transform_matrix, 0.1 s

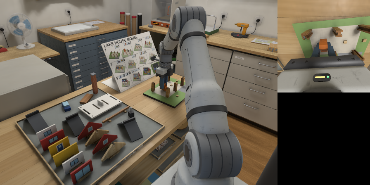R 558 -407 50, 0 0 -100, 15 -99 0, 24. Base. Camera -56 345 585, 63 -57 -52, -67 -74 1
matrix: 0.988 0.153 -0.005 0.558 0.153 -0.988 -0.003 -0.407 -0.005 0.002 -1.000 0.050; gripper: 0.024
base: 0.000 0.000 0.000

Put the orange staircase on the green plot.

matrix: 0.988 0.153 -0.006 0.558 0.153 -0.988 -0.004 -0.407 -0.007 0.003 -1.000 0.044; gripper: 0.000
